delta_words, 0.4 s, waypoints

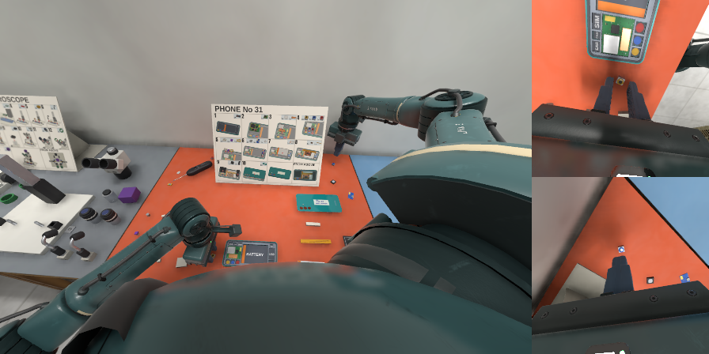R 305 488 598, 1 100 0, 74 -1 -67, 0. L -160 531 192, -3 100 1, -13 0 -99, 23. Base. Head -34 47. Camera 558, 0 73 68, 100 0 0

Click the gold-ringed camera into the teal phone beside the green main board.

R right 0 L right 2 up 1 cw 10 tipright 2 B500500500 E501500
